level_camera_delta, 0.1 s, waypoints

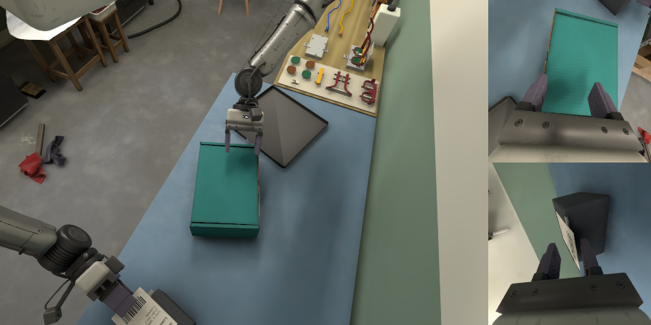R -197 638 35, 76 31 -57, -25 95 18, 36. L 41 586 408, -4 67 -74, -100 -3 3, 70. Base. Camera 723, 7 85 53, 100 -8 0

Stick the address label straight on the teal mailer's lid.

R500500500500500500464 L500501499500499500500 B500500500
